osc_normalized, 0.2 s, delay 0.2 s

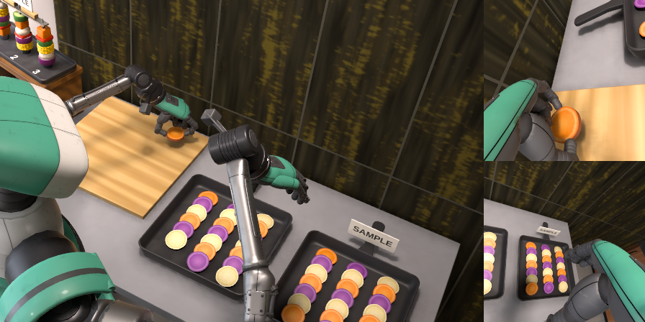R 436 -155 396, 0 0 -100, 100 0 0, 96, tips 15 -12 123, 21 106 124, 4 106 125, -13 107 122, -28 104 102. L 558 419 52, 0 2 -100, -90 43 0, 30, tips 15 -16 111, 15 -77 111, 6 -45 63, -10 -43 56, -22 -42 51. Base. Camera -120 -788 1278, 44 58 -68, 85 -52 10

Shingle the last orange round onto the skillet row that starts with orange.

[0.000, 0.000, 0.000, 0.000, 0.000, 0.000, -1.00, 0.000, 0.000, 0.000, 0.000, 0.000, 0.000, 0.000, 0.000, 0.000, 0.000, 0.000, 0.000, 0.000, 0.000, 0.000, -0.149, -0.253, 0.002, 0.035, -0.028, -0.141, 0.68, 0.000, 0.000, 0.000, 0.000, 0.000, 0.000, 0.000, 0.000, 0.000, 0.000, 0.000, 0.000, 0.000, 0.000, 0.000, 0.000, 0.000, 0.000]
